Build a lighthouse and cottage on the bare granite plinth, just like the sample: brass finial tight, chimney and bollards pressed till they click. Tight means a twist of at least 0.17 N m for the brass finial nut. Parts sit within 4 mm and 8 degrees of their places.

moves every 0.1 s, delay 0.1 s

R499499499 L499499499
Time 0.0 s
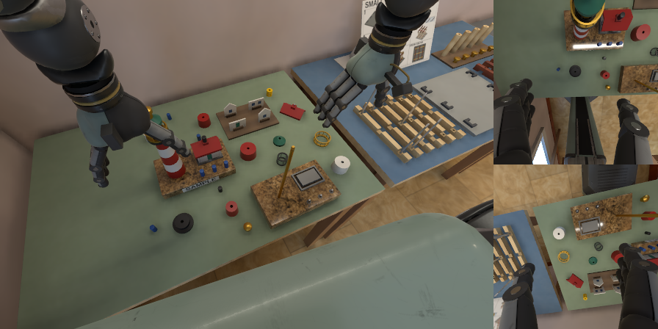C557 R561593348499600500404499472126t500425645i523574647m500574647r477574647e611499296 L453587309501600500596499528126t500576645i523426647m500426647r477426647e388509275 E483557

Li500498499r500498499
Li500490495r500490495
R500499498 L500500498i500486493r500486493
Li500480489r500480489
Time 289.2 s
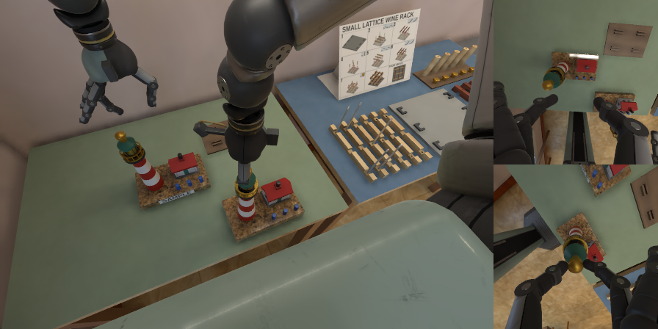C557 R500609316500600499531501595020t500480645i523602630m500518647r477600632e565502328 L437592350500600500594500535055t500537645i523398629m500464647r477397629e412499279 E479557

R500499499500558500500i500494505r500493505e501505503
R501499499500558500500t500514495i500494505r500493505
R501499499501558500500i500494505r500493505
R500499499500559500500i500493505r500493504e500504503
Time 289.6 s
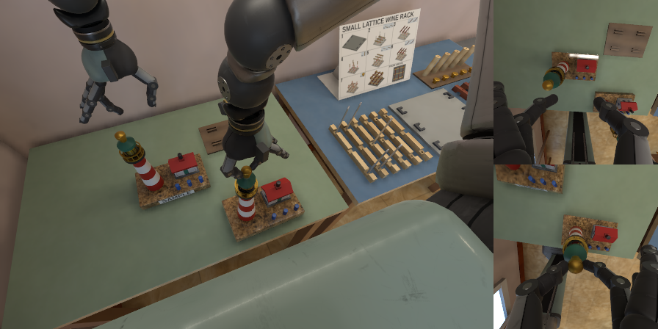C557 R500609316500600499593500538018t500481645i523595636m500517646r477592637e566504330 L437592350500600500594500535055t500537645i523398629m500464647r477397629e412499279 E479557

R500499498500559500500i500493504r500493504
R500499498500558500500
R500499498500557500500i500495503m500481492r500494503e500505502
R500499498500558500500i500493504r500494503
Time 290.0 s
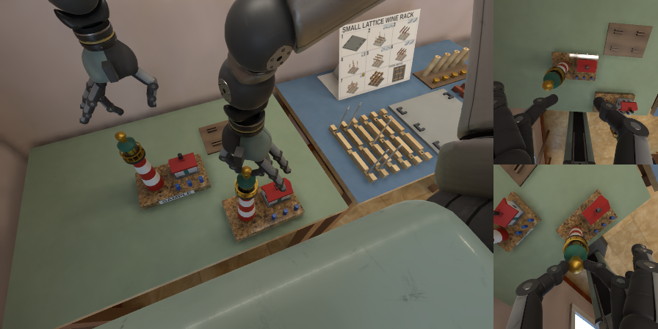C557 R500609316500600499589500454018t500481645i523587640m500517646r477585641e566506331 L437593350500600500594500535055t500537645i523398629m500464647r477397629e412499279 E479557

R500499498500559500500
R500499498500558500500t500512495i500496502r500495502e499504503
R500499498500557500500
R500499498500558500500i500498501
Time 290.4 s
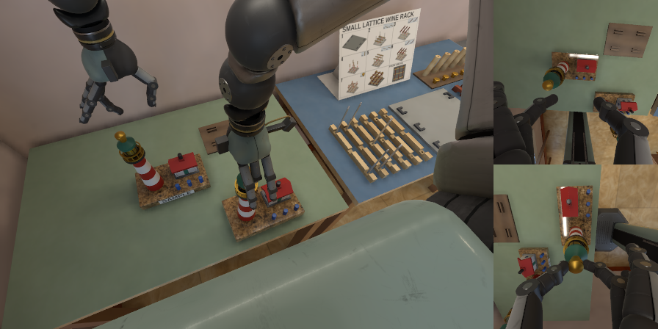C557 R500609316500600499521499402018t500481645i523581644m500517646r477579644e566508332 L437592350500600500594500535055t500537645i523398629m500464647r477397629e412499279 E479557

R499499498500558500500e499504502
R499499499500558500500
R499499499500558500500
R499499499500558500500e499504502
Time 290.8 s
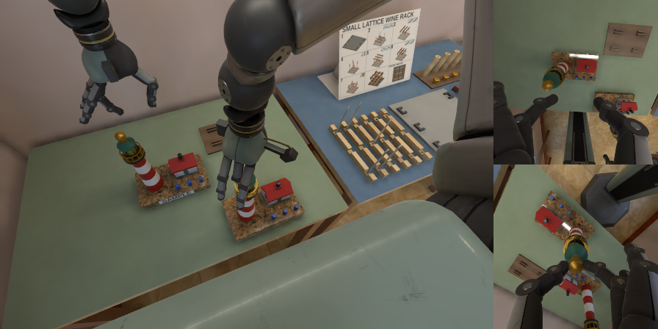C557 R500609316500600500440500420018t500481644i523580645m500517646r477578645e566510333 L437592350500600500594500535055t500537645i523398629m500464647r477397629e412499279 E479557

R499499499500558500500
R499499499500558500500
R499499499500559500500e501504503
R499499500500559500500
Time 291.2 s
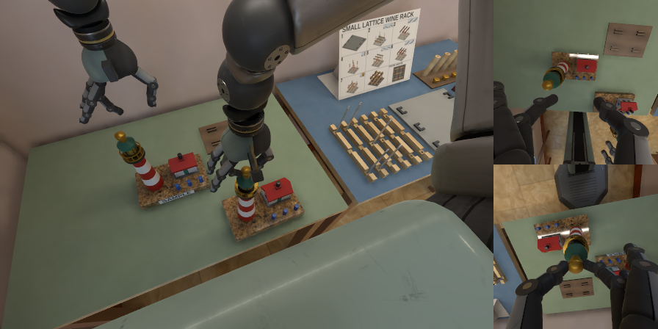C557 R500609316500600499400500494018t500481644i523580645m500517646r477578645e566511334 L437592350500600500594500535055t500537645i523398629m500464647r477397629e412499279 E479557

R500499500500558500500e501503501
R500499500500554500500
R500499500501534500500
R500499499501512500500
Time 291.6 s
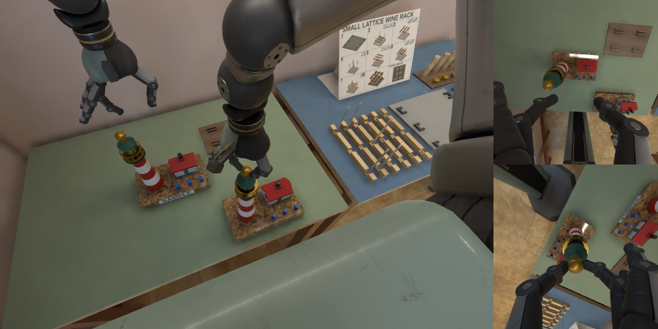C557 R500609316500600499427501568018t500481645i523580645m500517646r477578645e567513335 L437592350500600500594500535055t500537645i523398629m500464647r477397629e412499279 E479557

R500499499500502500500
hold
Rt500510497m500486495
Rt500503499m500495498
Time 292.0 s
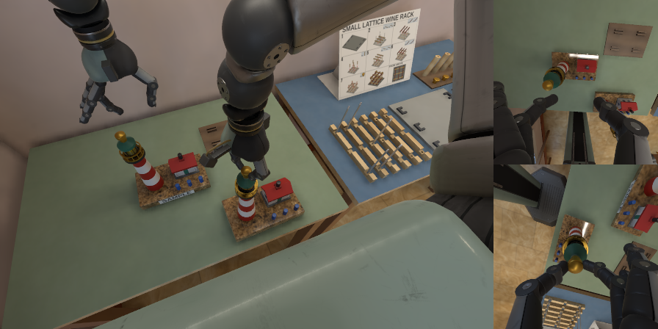C557 R500609316500600499430501571018t500481645i523580645m500517646r477578645e567513335 L437592350500600500594500535055t500537645i523398629m500464647r477397629e412499279 E479557

R500499499501497500500t500499500m500501500
R500499499500491500500
R500499499500482500500t500499500m500501500
R500499499500465500500m500501500e499497499
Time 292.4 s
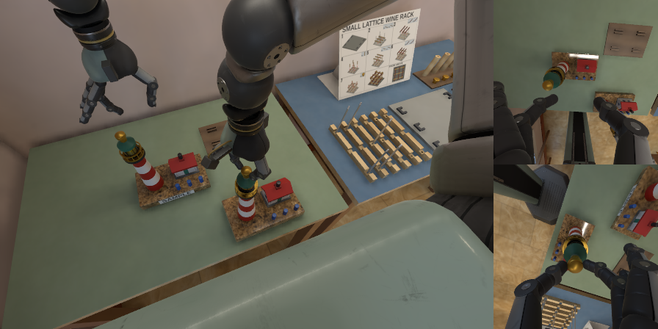C557 R500609316500600499421501561022t500479645i523580645m500518646r477578645e567513335 L437592350500600500594500535055t500537645i523398629m500464647r477397629e412499279 E479557

R500499498500449500500t500497500m500503500
R500500498500442500500e498496498
R500500498500441500500
R500499498500441500500i500510494m500502500r500511494e499495498
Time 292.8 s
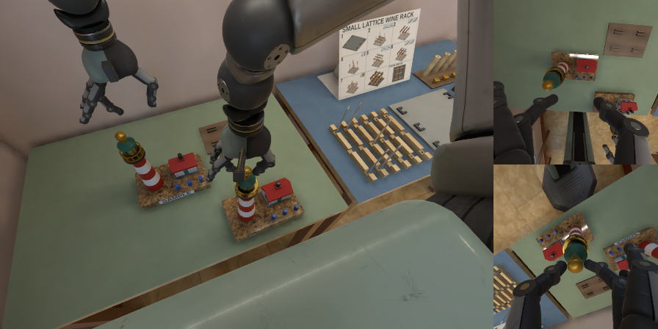C557 R500609316500600499401500484027t500476645i523580645m500521646r477578645e566511334 L437592350500600500594500535055t500537645i523398629m500464647r477397629e412499279 E479557

R500499498500441500500i500516490r500517491
R500499498500441500500i500517489r500515492
R500499499500441500500i500513491m500501500r500512492e499496498
R500499499500441500500i500509493r500510492
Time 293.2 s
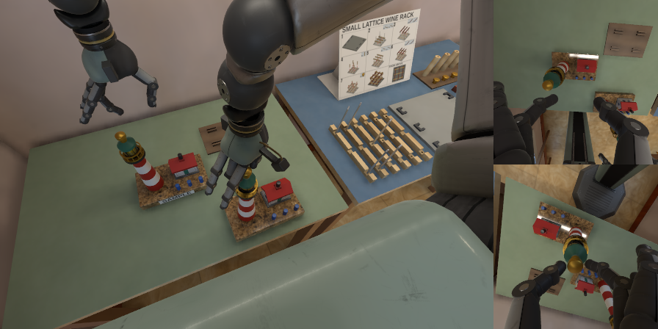C557 R500609316500600499450499413029t500476645i523596635m500522646r477594636e566509333 L437592350500600500594500535055t500537645i523398629m500464647r477397629e412499279 E479557

R500499499500440500500i500506495
R501499498500440500500r500506495e499496498
R501499499500441500500
R500499499500441500500e499495497
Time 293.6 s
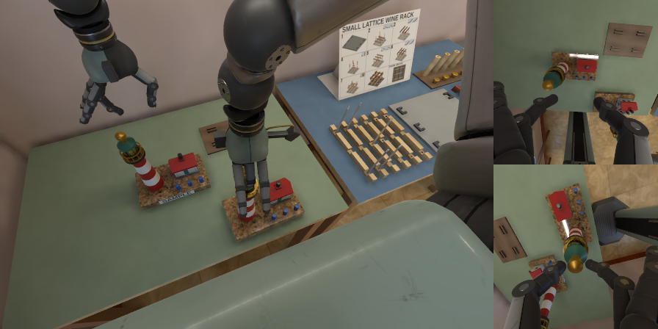C557 R500609316500600499536499407029t500476645i523601630m500523646r477602630e566507332 L437593350500600500594500535055t500537645i523398629m500464647r477397629e412499279 E479557

R500500499500441500500i500501499
R500499499500440500500
R500499498500441500500e499495498
R500499499500441501500
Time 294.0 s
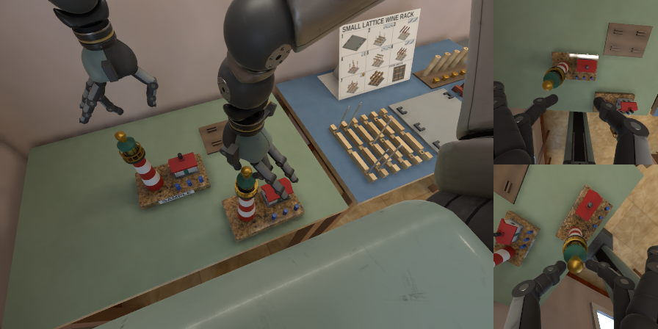C557 R500609316500600499595499469029t500476645i523602629m500523646r477602630e566505331 L437592350500600500594500535055t500537645i523398629m500464647r477397629e412499279 E479557

R500499499500440500500e499495498
R500500499500440500500
R500500499500440500500e498496498
R500499499500440500500
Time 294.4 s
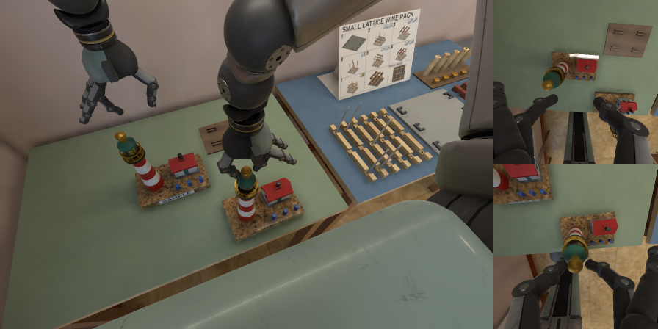C557 R500609316500600499583500555029t500476645i523602629m500523646r477602630e565503330 L437592350500600500594500535055t500537645i523398629m500464647r477397629e412499279 E479557

R500499499500441500500e498495497
R499499498500440500500
R499499498500440500500
R499499499500440500500e498496498
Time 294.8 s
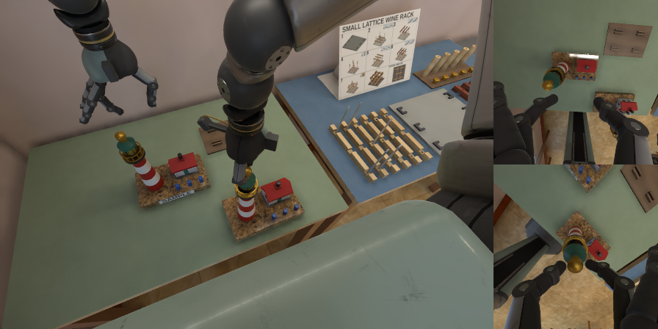C557 R500609316500600499510501600029t500476645i523602629m500523646r477602630e564501328 L437592350500600500594500535055t500537645i523398629m500464647r477397629e412499279 E479557

R500500499500445500500
R500499499500466500500
hold
R500499499500498500500
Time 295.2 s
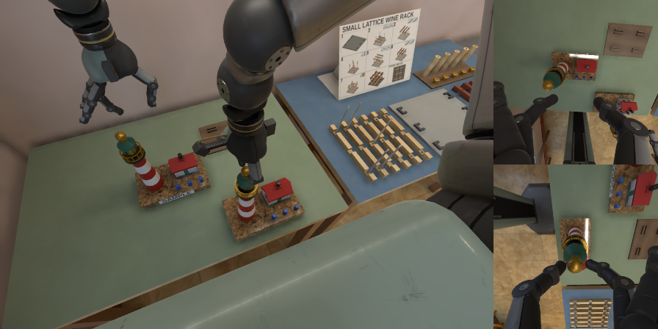C557 R500609316500600499458501591029t500476645i523602629m500523646r477602630e564500328 L437592350500600500594500535055t500537645i523398629m500464647r477397629e412499279 E479557

hold
hold
R500500498500501500500t500502500m500499500
R500500498500502500500t500505500m500496500
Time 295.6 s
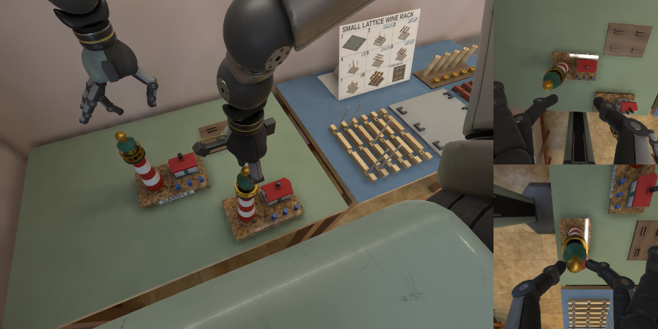C557 R500609316500600499458501591029t500476645i523602629m500523646r477602630e564500328 L437592350500600500594500535055t500537645i523398629m500464647r477397629e412499279 E479557

R500499499500503500500
R500499499500506500500t500505500m500496500
R500499499500517500500t500501500m500496500e500500500
R500499499500529500500t500500499m500496500
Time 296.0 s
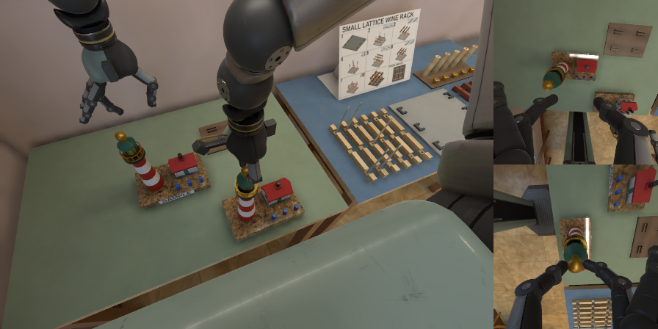C557 R500609316500600499470501595022t500479645i523602629m500519647r477602630e564500328 L437592350500600500594500535055t500537645i523398629m500464647r477397629e412499279 E479557

R500499499501543500500t500503499m500497499
R500500499501553500500t500509497i500496503m500490496r500497503e501504504
R500500499500557500500t500514495i500494505m500484493r500494505
R501499498500558500500t500514495i500494505m500483493
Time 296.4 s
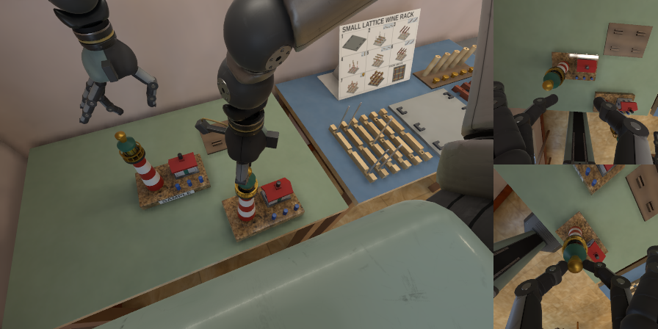C557 R500609316500600499542501591019t500480645i523600631m500517646r477600631e565502329 L437592350500600500594500535055t500537645i523398629m500464647r477397629e412499279 E479557

R501499498500558500500i500494505m500483493r500494505e501504502
R501499499501559500500i500494505r500494505
R500499498501558500500i500493505r500493505
R500499498500558500500i500493504e501505503
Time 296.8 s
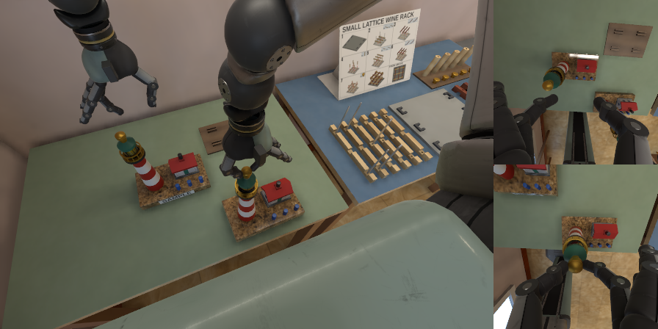C557 R500609316500600500596500527018t500481645i523593637m500517646r477593637e565504330 L437592350500600500594500535055t500537645i523398629m500464647r477397629e412499279 E479557

R500499498500558500500i500493504r500496503
R500499498500558500500i500493504r500495503
R500499498500558500500i500493504r500495503e500504503
R500499498500558500500i500493504r500498501
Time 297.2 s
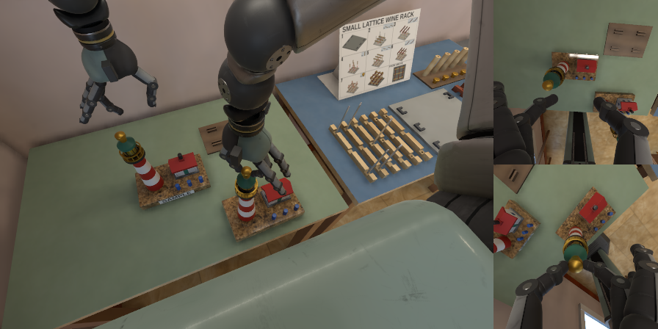C557 R500609316500600499583499444018t500481645i523585642m500517646r477586641e566506331 L437592350500600500594500535055t500537645i523398629m500464647r477397629e412499279 E479557

R500499498500558500500i500493503r500498501
R500499498500558500500r500497501e500504502
R500499498500558500500
R499499498500557500500
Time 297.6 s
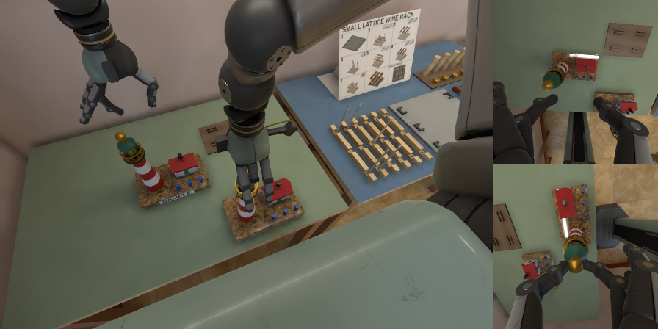C557 R500610315500600499511499401018t500481645i523578645m500517646r477583643e566508332 L437593350500600500594500535055t500537645i523398629m500464647r477397629e412499279 E479557

R499499498500558500500r500496502e498505502
R499499499500558500500
R499499499500558500500r500495502
R499499499500558500500e499504502
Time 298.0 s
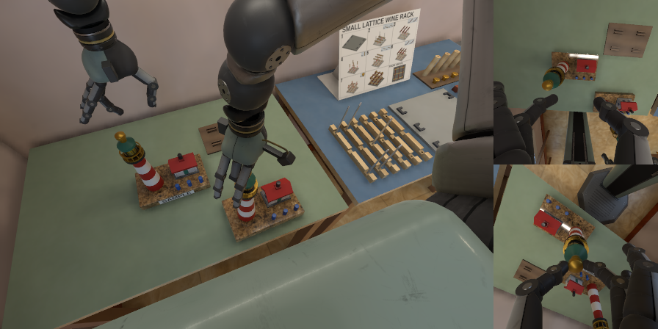C557 R500610316500600499431499427018t500481645i523578645m500517646r477579645e566510333 L437592350500600500594500535055t500537645i523398629m500464647r477397629e412499279 E479557

R499499499500558500500
R499499499500558500500
R499499499500558500500e499504502
R500499500500558500500
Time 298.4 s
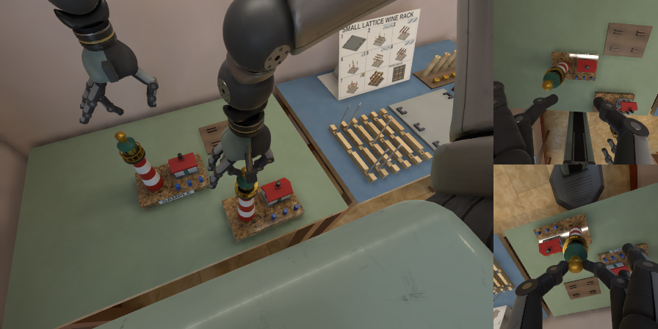C557 R499610316500600499400500505018t500481645i523578645m500517646r477577645e566512334 L437592350500600500594500535055t500537645i523398629m500464647r477397629e412499279 E479557

R500499500500558500500
R500499499500555500500e500503501
R500499499500535500500
hold
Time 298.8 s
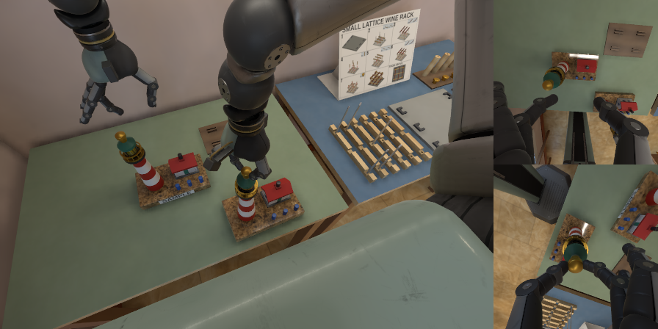C557 R500610316500600499429501570018t500481645i523578645m500517646r477577645e567513335 L437592350500600500594500535055t500537645i523398629m500464647r477397629e412499279 E479557

hold
hold
Rt500507498m500491497
R500499499501498500500t500499500m500499500
R500499499501491500500m500501500
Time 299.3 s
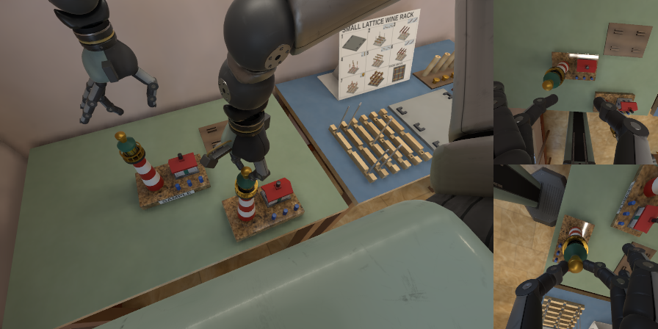C557 R500610316500600499429500570019t500480645i523578645m500517646r477577645e567513334 L437592350500600500594500535055t500537645i523398629m500464647r477397629e412499279 E479557

R500499499500482499500
R500500499500465499500t500499500m500501500
R499500499500450500500i500502499m500501500r500502499e499497499
R500500498500442500500t500497500m500503500
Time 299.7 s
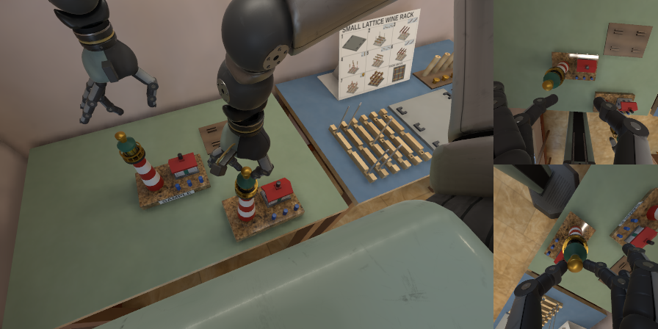C557 R500610316500600499404500528023t500478645i523578645m500519646r477577645e566512334 L437592350500600500594500535055t500537645i523398629m500464647r477397629e412499279 E479557

R500499498500440500500
R500499498500440500500i500502499r500502499e499496498
R500499498500440500500i500512494m500502500r500511494
R500499498500440500500i500516491r500514492e499495497
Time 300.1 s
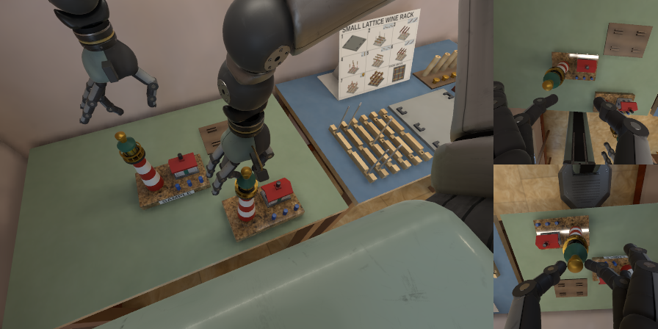C557 R500610316500600499418500443028t500476645i523581643m500521646r477581643e566510333 L437592350500600500594500535055t500537645i523398629m500464647r477397629e412499279 E479557

R500499498500440500500r500518489
R500499499500441500500i500513491r500514491
R501500499500441500500i500509493r500511492e498496498
R501500499500441500500i500507494
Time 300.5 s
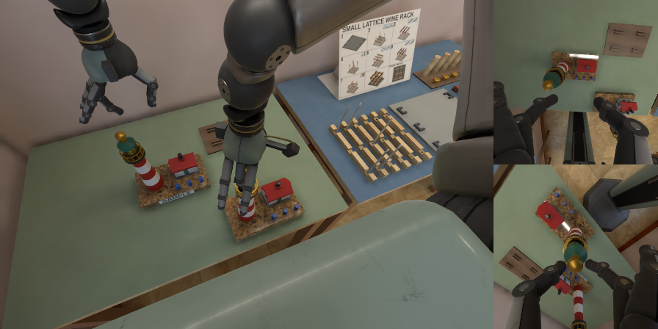C557 R500610316500600499492499400029t500476645i523599632m500522646r477600632e566508332 L437592350500600500594500535055t500537645i523398629m500464647r477397629e412499279 E479557

R500499498500440500500
R500499498500440500500r500502498e498496498
R500499499501440500500
R500499499501440500500
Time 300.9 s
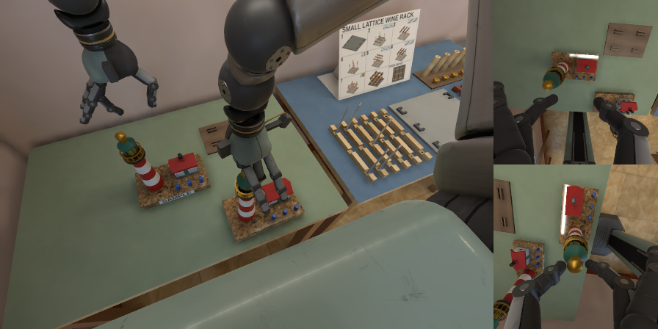C557 R500610316500600499573499431029t500476645i523602629m500522646r477601631e566506331 L437593350500600500594500535055t500537645i523398629m500464647r477397629e412499279 E479557

R500500499500440500500e499496497
R500500499500441500500
R500499499500440500500
R500499499500440500500e499496498
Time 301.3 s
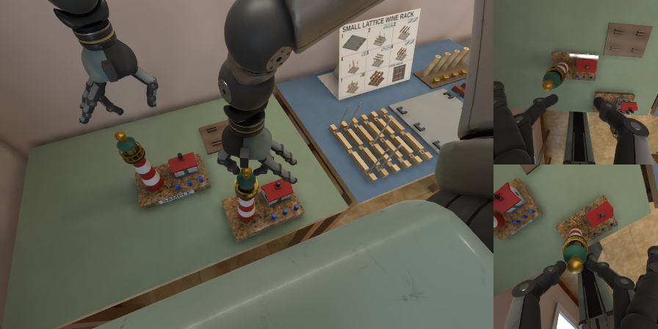C557 R500610316500600499599500514029t500476645i523602629m500522646r477601631e565505330 L437592350500600500594500535055t500537645i523398629m500464647r477397629e412499279 E479557

R500499499500441500500
R500499499500441500500e498495498
R500499499500440500500
R499499499500440500500e498496498
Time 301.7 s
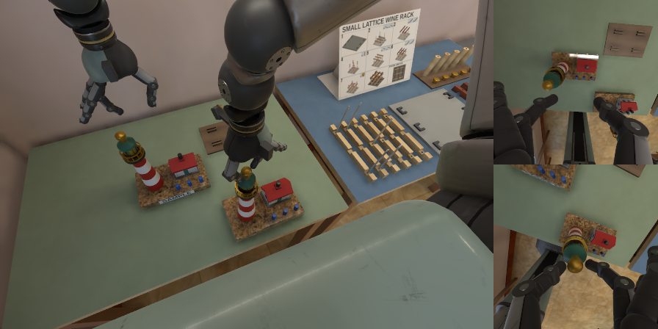C557 R500610316500600499552500585029t500476645i523602629m500522646r477601631e565503329 L437593350500600500594500535055t500537645i523398629m500464647r477397629e412499279 E479557

R499500499500440500500
R500499499500441500500e498495497
R500499498500444500500
R500499498500465500500
